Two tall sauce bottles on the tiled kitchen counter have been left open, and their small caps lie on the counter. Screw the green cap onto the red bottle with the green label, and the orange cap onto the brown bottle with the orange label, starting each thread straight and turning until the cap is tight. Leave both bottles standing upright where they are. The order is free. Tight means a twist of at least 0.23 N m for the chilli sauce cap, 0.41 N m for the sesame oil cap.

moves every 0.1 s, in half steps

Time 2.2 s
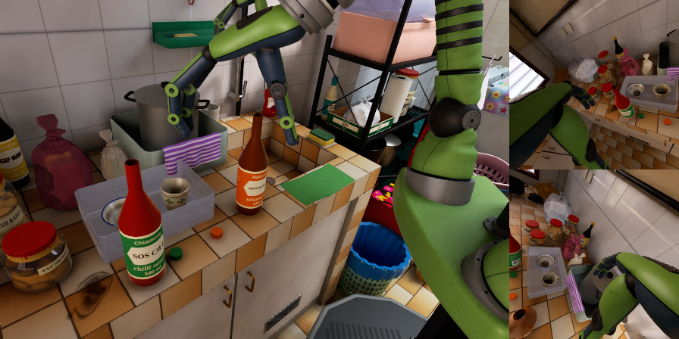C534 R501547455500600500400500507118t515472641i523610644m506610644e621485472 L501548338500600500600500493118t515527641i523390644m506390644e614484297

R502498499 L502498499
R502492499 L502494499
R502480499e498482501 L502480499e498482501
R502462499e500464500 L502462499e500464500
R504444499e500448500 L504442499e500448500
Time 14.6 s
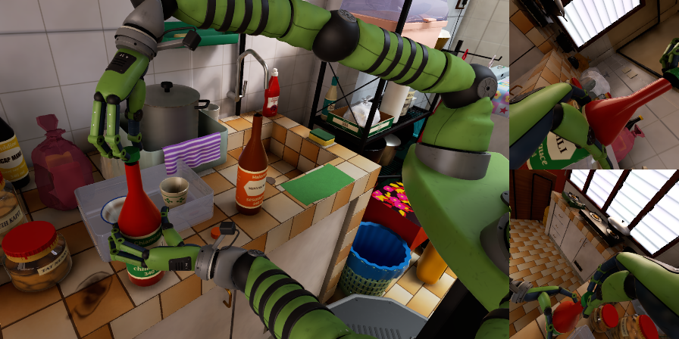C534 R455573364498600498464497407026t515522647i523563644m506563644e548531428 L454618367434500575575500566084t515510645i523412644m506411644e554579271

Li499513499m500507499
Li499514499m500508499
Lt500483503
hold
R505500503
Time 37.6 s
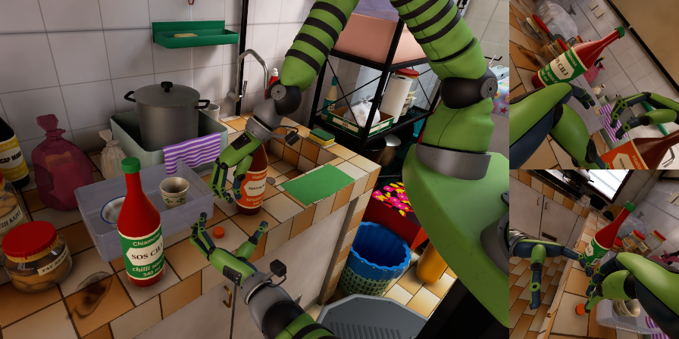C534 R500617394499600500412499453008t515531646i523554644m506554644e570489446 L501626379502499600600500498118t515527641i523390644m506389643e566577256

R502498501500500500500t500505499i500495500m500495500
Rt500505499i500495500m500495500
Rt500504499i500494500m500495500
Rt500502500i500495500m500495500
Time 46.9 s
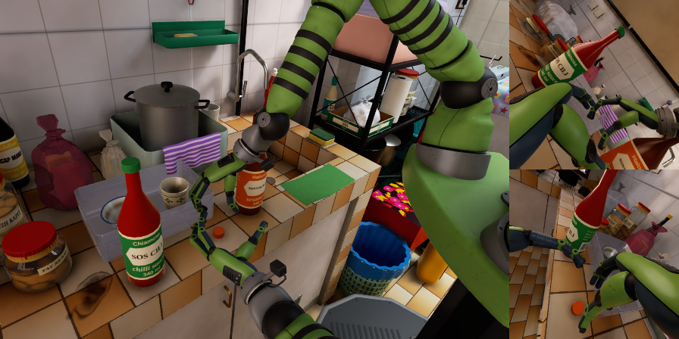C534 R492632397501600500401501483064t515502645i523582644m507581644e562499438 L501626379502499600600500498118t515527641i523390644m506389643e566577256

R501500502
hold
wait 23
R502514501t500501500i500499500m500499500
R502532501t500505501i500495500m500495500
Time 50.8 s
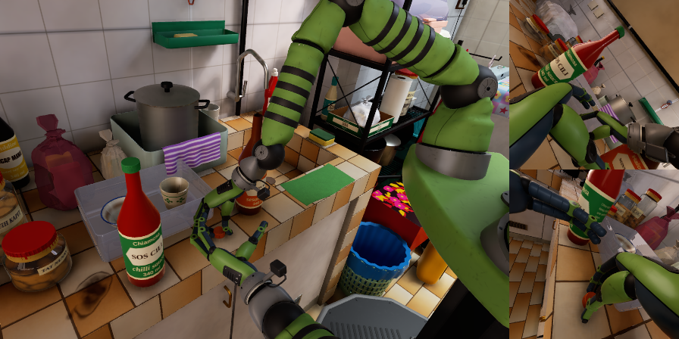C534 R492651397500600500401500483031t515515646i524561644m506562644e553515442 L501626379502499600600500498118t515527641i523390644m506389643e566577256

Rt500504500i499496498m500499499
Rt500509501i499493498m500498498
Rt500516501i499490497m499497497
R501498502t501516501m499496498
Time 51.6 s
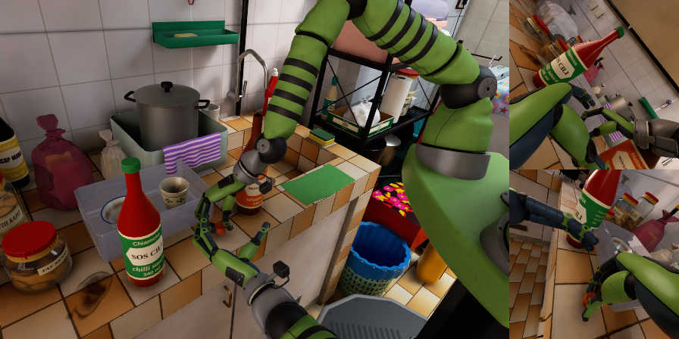C534 R493645397500600500402499483028t514517647i524559644m506561644e556510442 L503627378502499600600500498118t515527641i523390644m506389643e567577255

R555372496500474500500t501509500i499494498m500496498e570390514 L545500498
R564372493500458500500t501510501i499493498 L552498509
R565376497500442500500t501512501i499492497m500495498 L552494523
R564382499501432498500t501513501i498491497 L548490541
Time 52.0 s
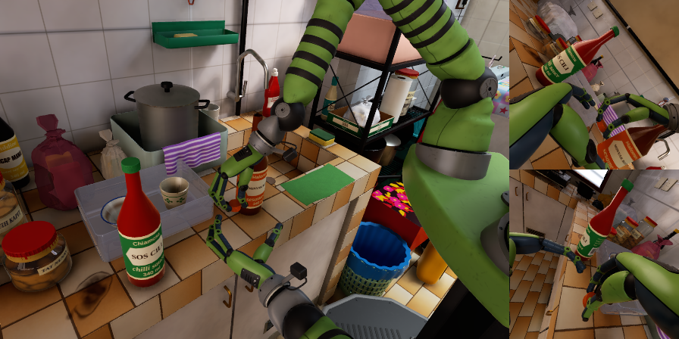C534 R503623396499600500407499463028t515518647i523559644m506561644e568492447 L511627379502499600600500498118t515527641i523390644m506389643e570578252

R557382505501428498500t501514501i498490497 L535484555
R548384510501424498500 L525482564
R538382517500424500500m500494498e573440526 L514480567
R527384524499422498500e567450509 L510480568
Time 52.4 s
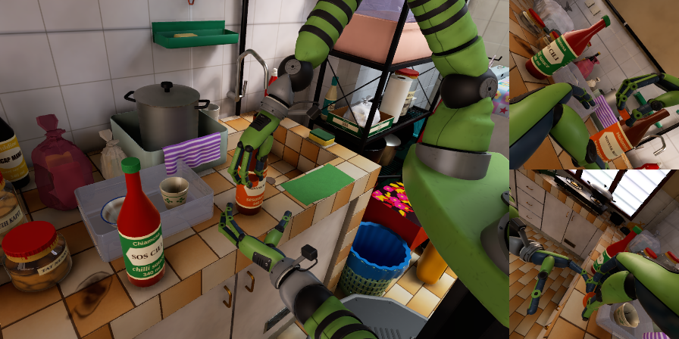C534 R511604397499600501431500428027t515518647i523559644m506561644e581480455 L516624388502499600600500498118t515527641i523390644m506389643e568581255

R517382526498422499500e555458498 L503480565
R511384532499422498500 L501482564498500501500
R503386543499422498500e527482499 L497484559
R499390552501422498500e513492501 L496486555
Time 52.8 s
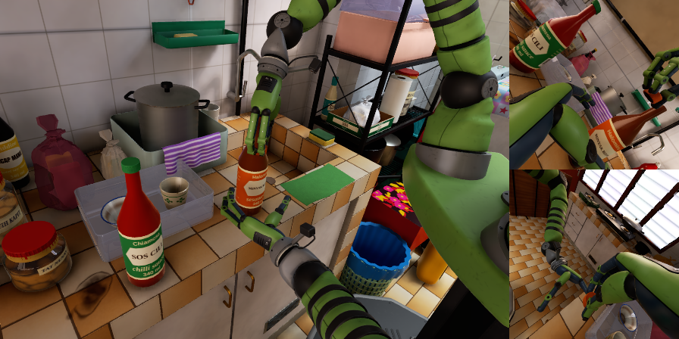C534 R513585402499600500469500405027t515518647i523559644m506561644e590473456 L515621399503500600600500497118t515527641i523390644m506389643e562582262

R496402569501426498500 L494488547
R494418585502428499500 L493488543
R493450597500436500500e475518509 L493490537500500500500
R491480600499446498500 L495490535
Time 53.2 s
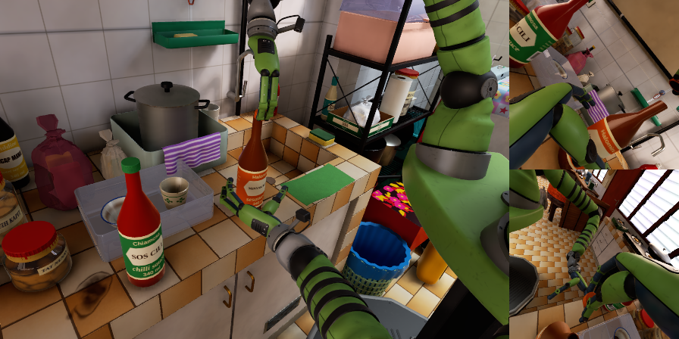C534 R512570414498600500511500401027t515518647i523559644m506561644e590474458 L514620407503500600600500497118t515527641i523390644m506389643e557582268

R493510583501458498500 L495492528
R496528561501468498500e463524491 L496492524
R499528535502480499500t501511500i499491497m500495498e471518485 L498496515
R500516516t500508500i499493498m500496499
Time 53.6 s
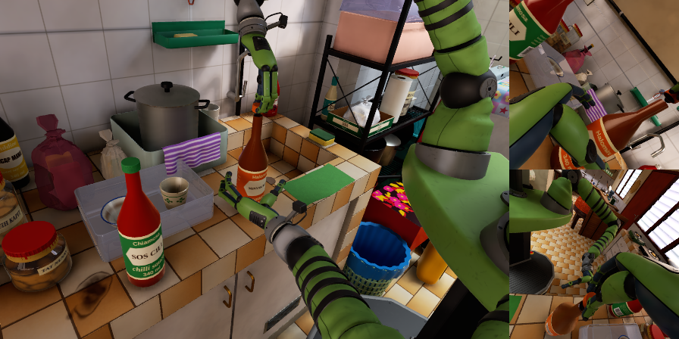C534 R511573426500600500531500405027t515518647i523559644m506561644e585477458 L513619411503500600600500497118t515527641i523390644m506389643e555582271

L501498502
hold
Rt501509500m500496498
hold
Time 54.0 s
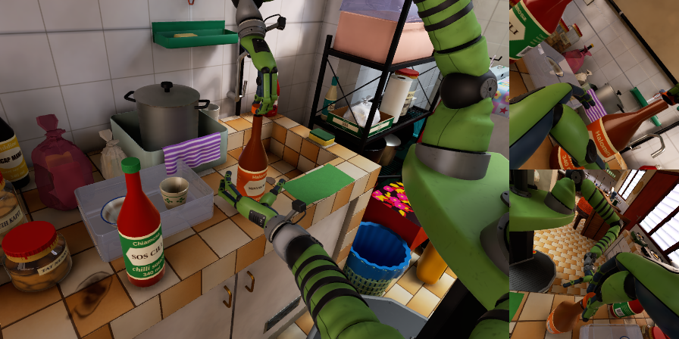C534 R511574427499600500533500405028t514517647i523559644m506561644e584478457 L513618411503500600600500497118t515527641i523390644m506389643e554582272

hold
hold
R504498499 L504500499
hold
hold
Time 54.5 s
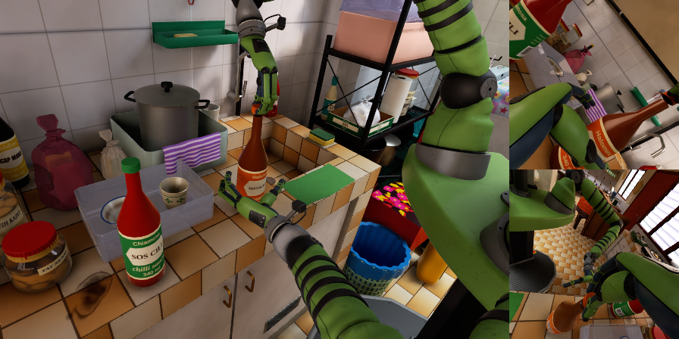C534 R511574427499600500532500405028t514517646i523559644m506561644e584478457 L513619411503500600600500497118t515527641i523390644m506389643e555582271

hold
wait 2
L502498524t500494502i500502500m500503500
L503498549t500490502i500505500m500505500
L504498578m500506500
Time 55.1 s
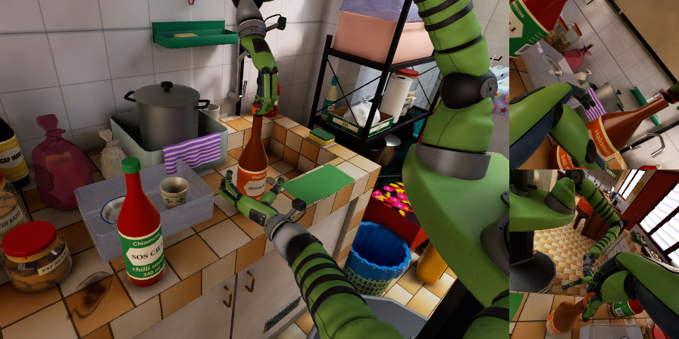C534 R511574426499600500532500405028t514517646i523559644m506561644e584478457 L513619414503500600600500497115t515522643i523393644m506392643e553582274

L502498586t500494500i500504499m500506500
L503498582t499496502i500504500m500505500
L503498565t499496501i500505500m500505500
L503498541t500495499i500506500m500505500
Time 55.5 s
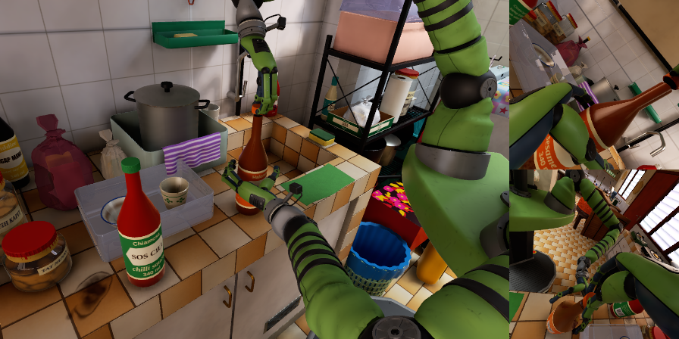C534 R511574427499600500532500405028t514517646i523559644m506561644e584478457 L513619427503500600600500497101t515515644i523398644m506399643e547584286

Lt500495499m500505500
Lt500501500i500505500m500505500
Lt500499500i500505500m500505500
Li500505500m500505500
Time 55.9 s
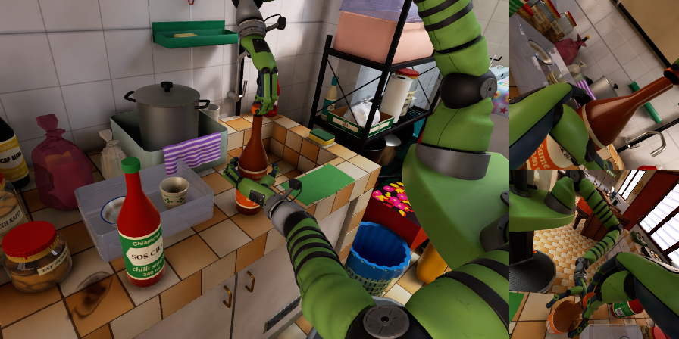C534 R511574427499600500532500405028t514517646i523559644m506561644e584478457 L513619430503500600600500497093t515512644i523404644m506405643e547584288

Li500505500m500505500
Li500505500m500505500
Lt500500499i500505500m500505500
Lt500497501i500502500m500501500
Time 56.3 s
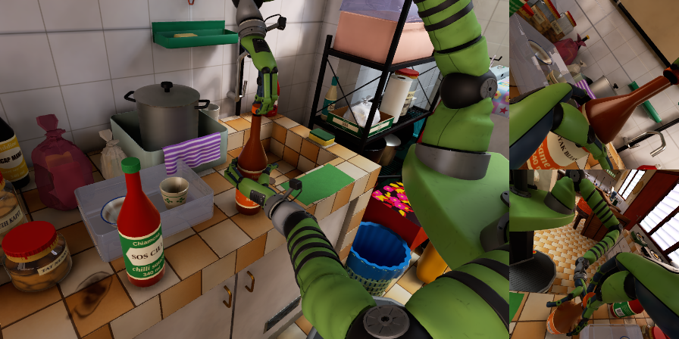C534 R511574427499600500532500405028t514517646i523559644m506561644e584478457 L513619430503500600600500497089t515514642i523410644m506410643e547584288

Lt500488504i500506500m500502500
Lt501480505i499509499m500504499
Lt501479505i499512499m500506499
Lm500507499
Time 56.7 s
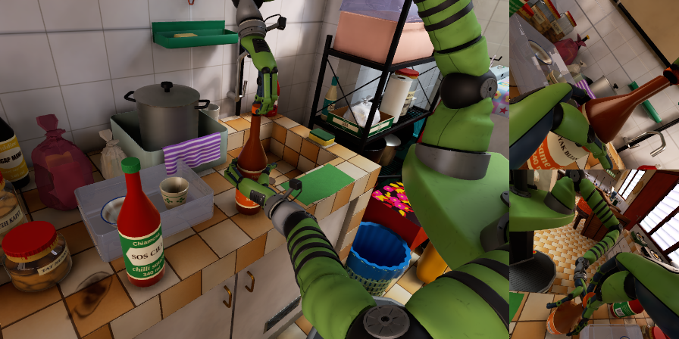C534 R511574427499600500532500405028t514517646i523559644m506561644e584478457 L513619430503500600600500497085t515510644i523411644m506410644e547584288

L502498499t500483504i499513499
hold
hold
R501500502
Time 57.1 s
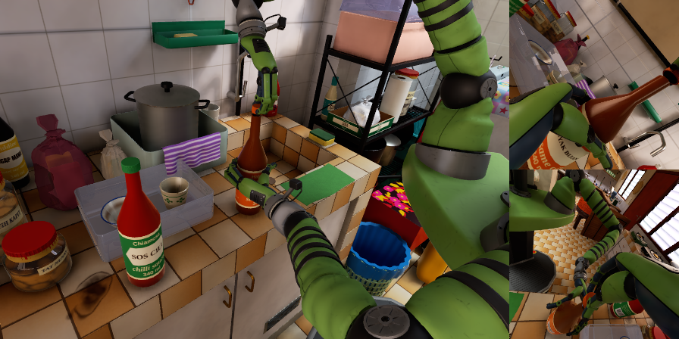C534 R511574427499600500532500405028t514517646i523559644m506561644e584478457 L513619430503500600600500497084t515509644i523411644m506410644e547584288

R499502504
R498504507
R498504507
R499504504
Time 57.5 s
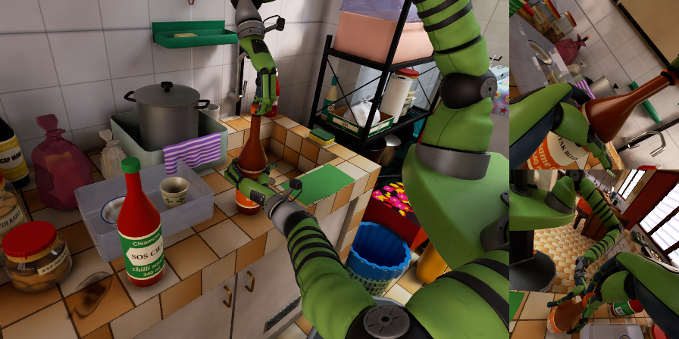C534 R510575427499600500532500405028t514517646i523559644m506561644e584478457 L513619430503500600600500497084t515509645i523411644m506410644e547584288

R501506502
R502506499
R504508499
R504510499
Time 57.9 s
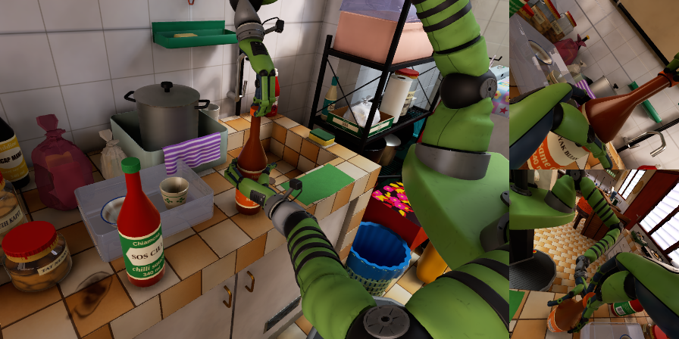C534 R510576428499600500532500405028t514517646i523559644m506561644e583479457 L513619430503500600600500497084t515509645i523411644m506410644e547584288

R502512499
R502512499 Lt500485503
R502510499
R502508499e491504490
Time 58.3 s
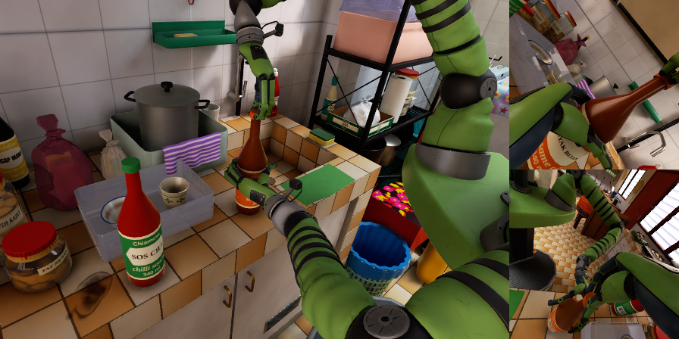C534 R510578427499600500532500405028t514517646i523559644m506561644e582479457 L513619430503500600600500497084t515509644i523410644m506410644e547584288

Re493504489
hold
Rt502511501i499492497
Rt502512501m500495498
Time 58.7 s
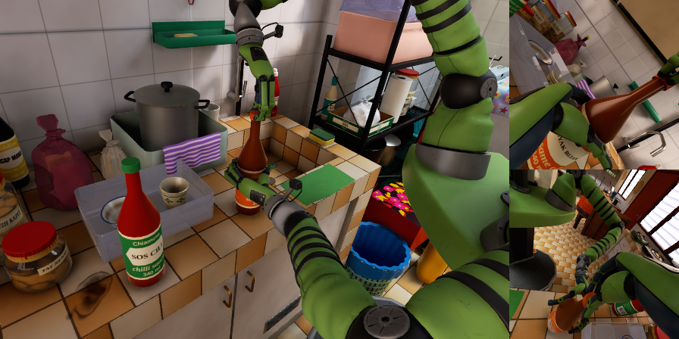C534 R510579427500600500532500405028t514517647i523559644m506561644e582479456 L513619430503500600600500497084t515509644i523411644m506410644e547584288

Rt502514501i498491497
R502500501500506500500
R502500501500520500500
R504502499500546500500
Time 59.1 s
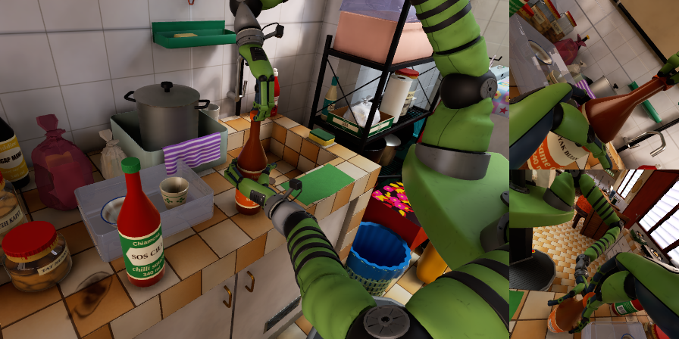C534 R510579427500600500529500404028t515518647i523559644m506561644e582479456 L513619430503500600600500497084t515509644i523411644m506410644e547584288

R503502497500582500500
R503502497501612502500
R503502497501630502500
R504502499501634502500
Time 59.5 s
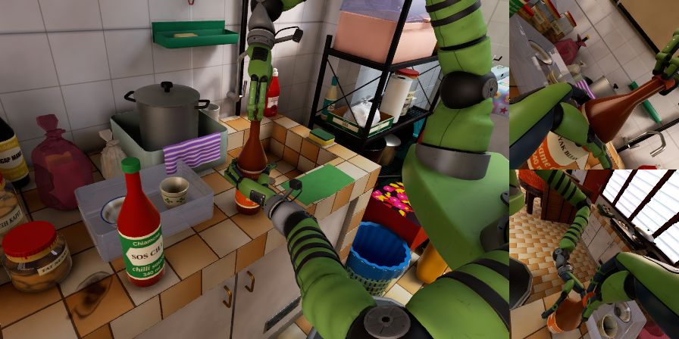C534 R510579427500600501475500403028t515518647i523559644m506561644e593472457 L513619430503500600600500497084t515509644i523410644m506410644e547584288

R502502499500632500500
R502502499500626500500
R502502499501612502500
R501502498501596502500e535478420
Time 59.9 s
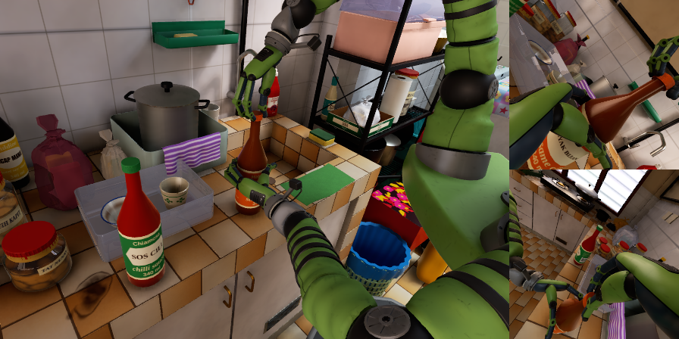C534 R510579427501600500417501444028t515517647i523559644m506561644e604465451 L513619430503500600600500497084t515509644i523411644m506410644e547584288

R501502498501584502500
R499504498502578501500
R502502499502574501500
R502502499502572501500t500513500
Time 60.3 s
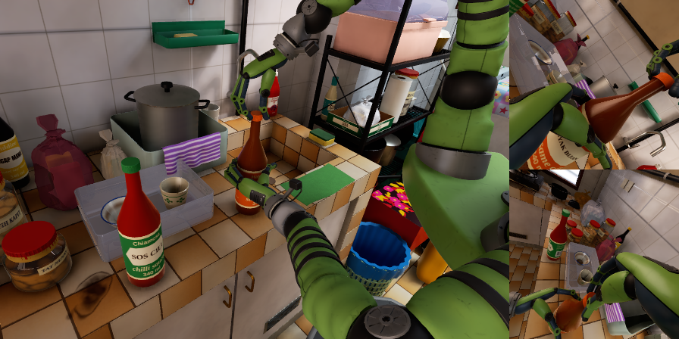C534 R510579427501600500402501483028t515517647i523559644m506561644e609464431 L513619430503500600600500497084t515509644i523410644m506410644e547584288

R500502500502572501500e517550295
R500502500502562501500
R500500500502546501500
R501500502500532500500
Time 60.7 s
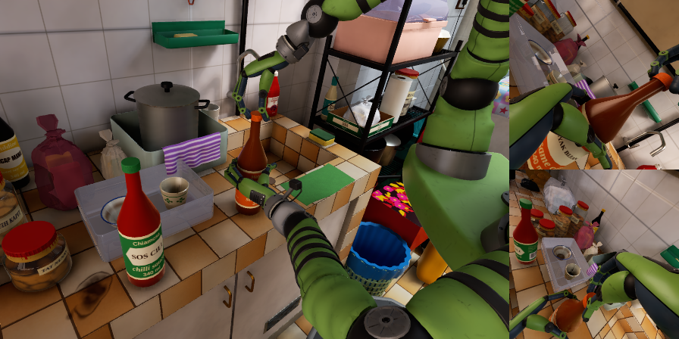C534 R510579426500600500403500524028t514517646i523559644m506561644e612471401 L513619430503500600600500497084t515509644i523410644m506410644e547584288

R501500504500526500500 Lt500486503
R502502501500524500500
R502502499502524499500 L502498499500500500500
R502502499502524499500e497558420
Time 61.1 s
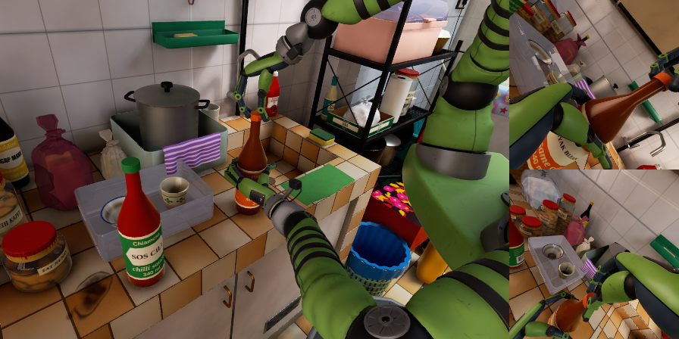C534 R510579426500600500407500537028t514517646i523559644m506561644e613478388 L513619430503500600600500497085t514510644i523411644m506410644e547584288

R502502501500524500500e494570417
R503502503500524500500e492588407
R503502503500524500500e489610397
R501502504500524500500e480642387
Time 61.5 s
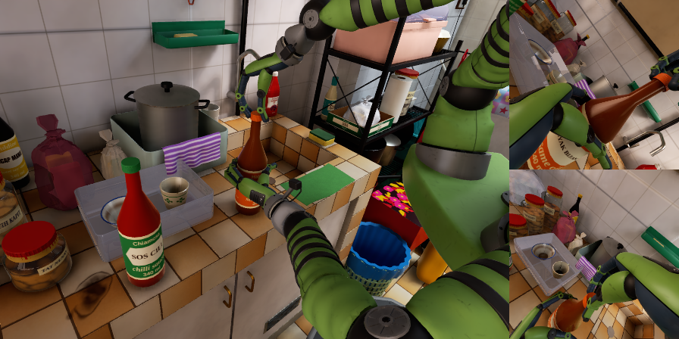C534 R510579427500600500413500550028t514517646i523559644m506561644e612491373 L513619430503500600600500497085t514510644i523411644m506410644e547584288

R501502502500522500500e476658395
R500500500500516500500e480626425
hold
R502500499t502514501
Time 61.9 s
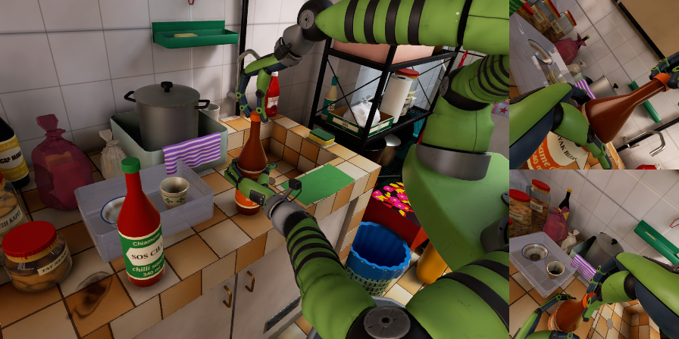C534 R510579426500600500419500558028t514517646i523559644m506561644e610512360 L513619430503500600600500497085t514510644i523411644m506410644e547584288

hold
hold
R502502501500498500500t502510501i499493498m500496499
R502502501500494500500t500503500i500498499m500499499
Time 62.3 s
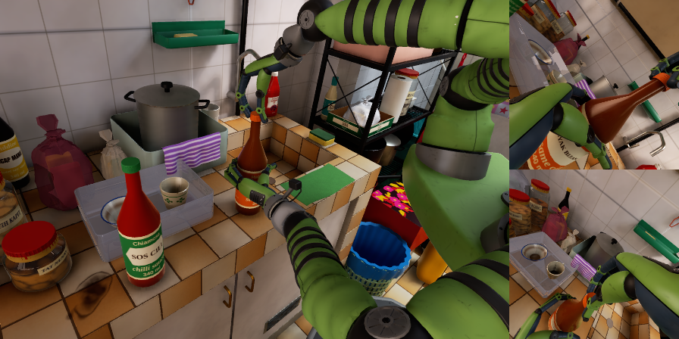C534 R510579426500600500419500559028t514517647i523559644m506561644e610513359 L513619430503500600600500497085t514510644i523411644m506410644e547584288

R503502503500488500500t500499500i500501500m500501500
R503502503500482500500t500499500i500501500
R503500505500462500500t500499500i500502500m500502500
R505500505500440500500t500498500i500502500m500503500 Lt502486504
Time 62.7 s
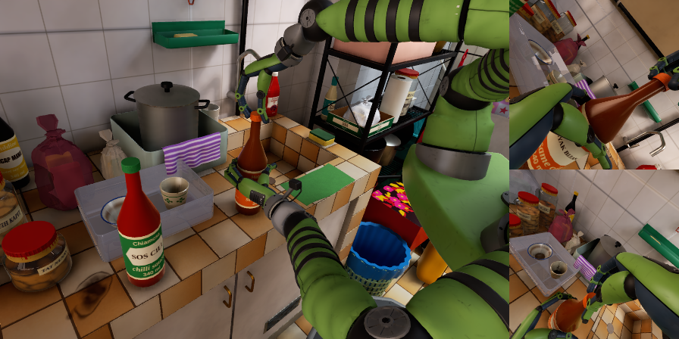C534 R510579426500600501413500550032t514515647i523561644m506563644e610507362 L513619430503500600600500497085t514510644i523411644m506410644e547584288

R506500507498422501500t500495500i500507500m500507500e494370603
R504500507498414501500t500494500i500508500e484376618
R503500505499412502500e472398619
R502498506499406502500t501501500
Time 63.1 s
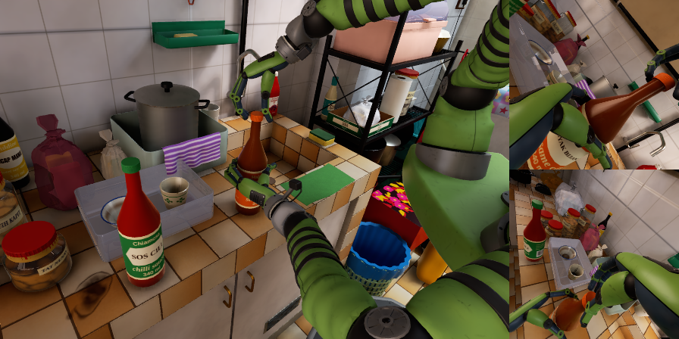C534 R510580427501600500400501505045t514509646i523569644m506569644e608487380 L513619430503500600600500497084t515509645i523411644m506410644e547584288

R502498506498396501500t500503500
R500498506500384500500t500503500e435452627
R500498506498378501500
R501498504498390501500
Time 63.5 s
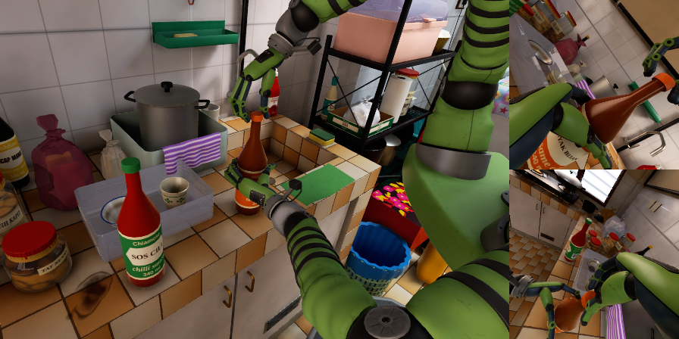C534 R510580427500600501417501445043t515511646i523570644m506570644e599478400 L513619430503500600600500497084t515509645i523411644m506410644e547584288

R501496504498428501500
hold
hold
hold
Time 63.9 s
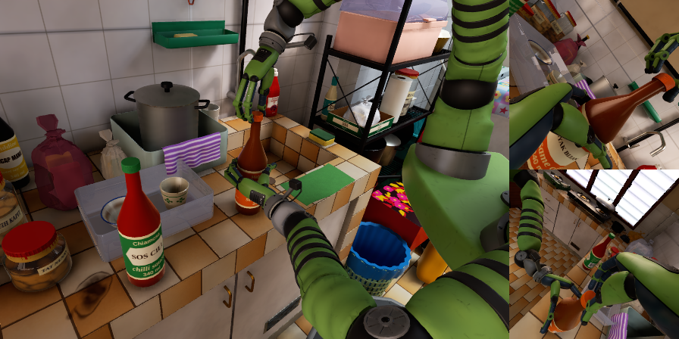C534 R510580428500600500438500422043t515512646i523570644m506570644e594477409 L513619430503500600600500497084t515509645i523411644m506411644e547584288

hold
R504498501500502500500t500504500i500494500m500495500
R506498500500506500500m500494500e500504492
R506498500500508500500t500504500i500493499m500494499e501504489
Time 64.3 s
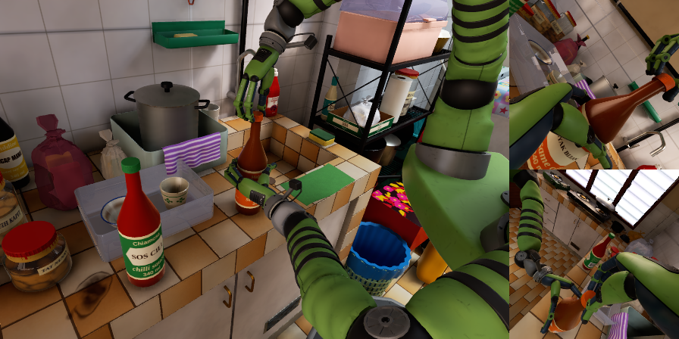C534 R510580428500600500437500422036t515514646i523565644m506565644e594477409 L513619430503500600600500497084t515509645i523411644m506411644e547584288

R504498501499510498500t500505500i500493499m500494499
R504498499500510500500t501500500i500499500m500495500
R504498499500516500500t500499500m500496500
R504500499500546500500t500505501i499496499m500500499
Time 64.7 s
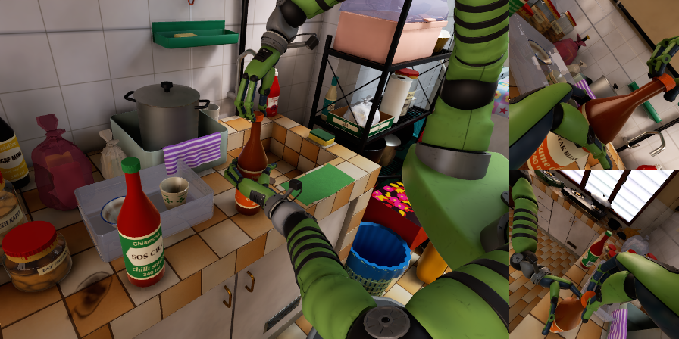C534 R510580428500600500432500427032t515515646i523564645m506560644e595477407 L513619430503500600600500497084t514510644i523411644m506411644e547584288

R504500499500582500500t501513501i499491497m500499499e546512426
R506500498500610500500t501517501i499490497m500498499
R508500498500620500500t502517500i499489496m500496498
R506500498502614501500t503518500i498488496m500495498e555562372
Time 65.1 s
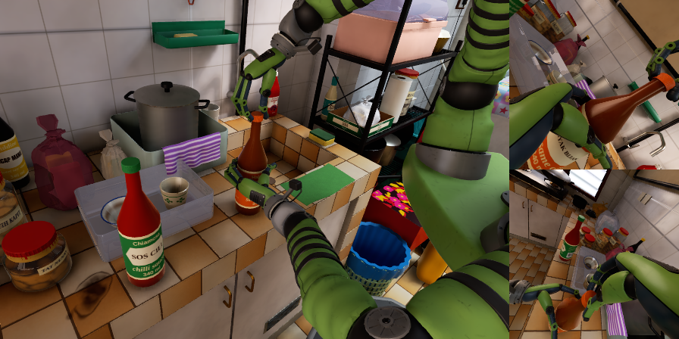C534 R511580427501600499404501471028t513519647i524562644m506561643e604479393 L513619429503500600600500497084t515510645i523411644m506411644e547584288

R504500499502602501500t504519500i498486495
R502500499502592501500m500494498e530600372
R501500498502588499500
R501500498502586499500
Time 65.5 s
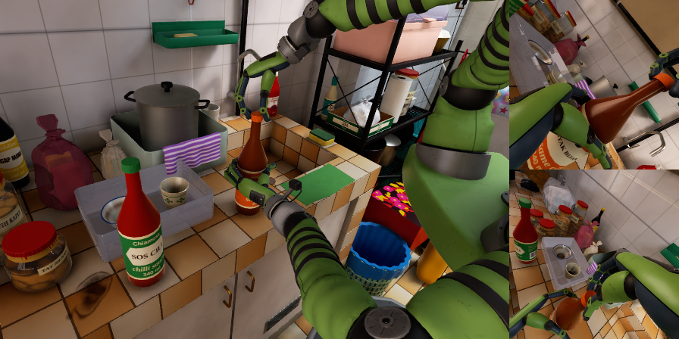C534 R511580427500600499404501527027t513519647i524562644m506560643e610494372 L513619430503500600600500497084t515509645i523411644m506411644e547584288

R502500499502576499500
R502500499502552501500 Lt502488503m500506500
hold
hold
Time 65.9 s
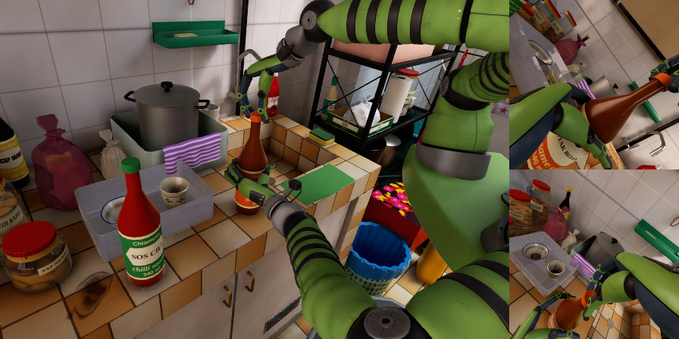C534 R511580427500600500419500559027t513519647i524562644m506560643e611511360 L513619429503500600600500497084t515509645i523411644m506411644e547584288

hold
hold
R502500501499496498500t503511501i498492498m500497499 Lt501484503i500515499m500508499
R503500503499492498500t500502500i500499500m500499500 Lt501478504i499519498m500510498
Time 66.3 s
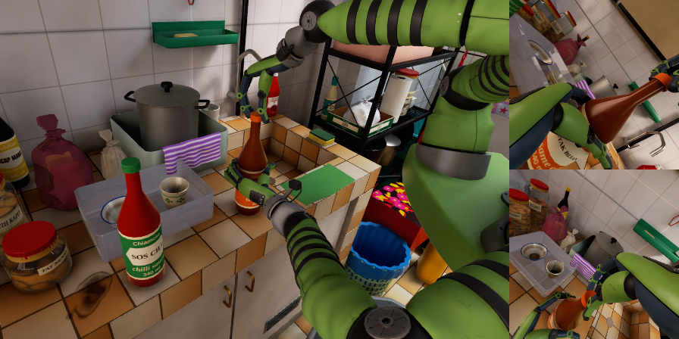C534 R511580427500600500419500559028t513519647i524562644m506560643e611511360 L513619429503500600600500497084t515509645i523411644m506411644e547584288

R503500503500488500500t500499500i500501500m500501500 Lt501477504i499520498
R503502503500482500500t500499500i500501500m500502500 Lt501476504i499521498m500511498
R503502503500462500500t500499500i500502499
R501502504498440501500t500498500i500502500m500503500
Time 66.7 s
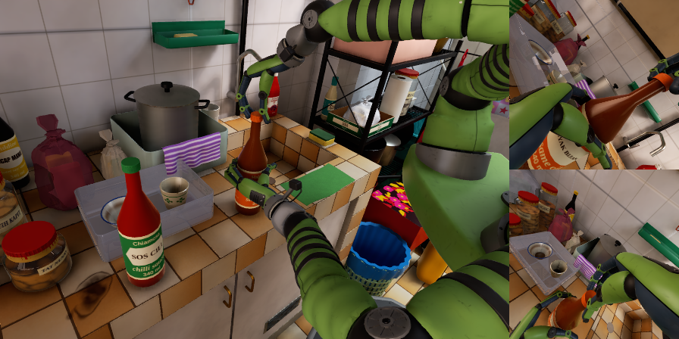C534 R511580427500600500413500550033t513516647i524565644m506562644e611505363 L513619429503500600600500497083t514509644i523411644m506411644e547584288

R502500506498424501500t501495500i500507500m500508500e490370610
R502500508498416501500t501494500i499505500
R502500506500412500500t501495500m500504500e471402624
R502500506500408500500t501500500i499500500
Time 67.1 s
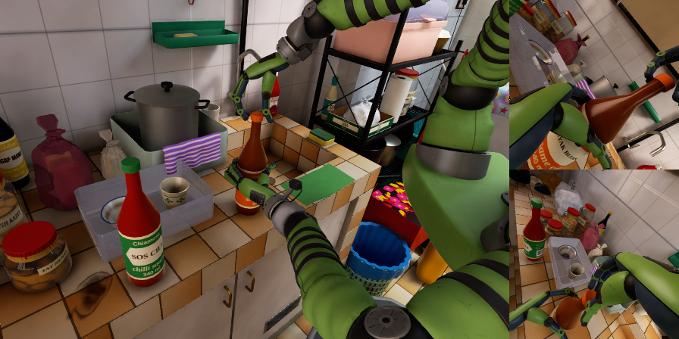C534 R511580427501600500400501506045t514510647i524570644m506570644e609485382 L513619430503500600600500497084t514509644i523411644m506411644e547584288

R499500504499396502500i500499500e448442624
R497498505499390502500 Lt503476505
R499496504499416502500
R501496504t500501500
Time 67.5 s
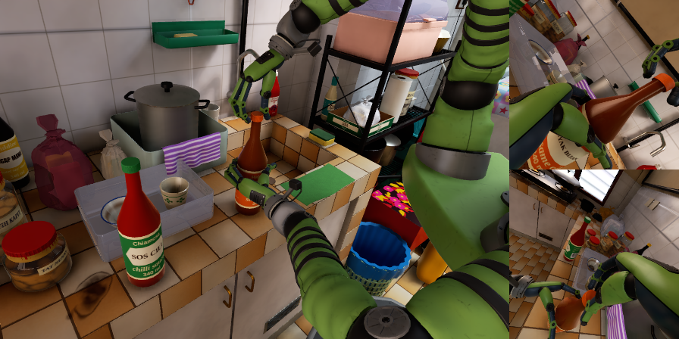C534 R510581428500600500414500450043t515511647i524569644m506570644e600477401 L513619430503500600600500497083t515509645i523411644m506411644e547584288

R504496501498484501500
hold
R502500501
hold
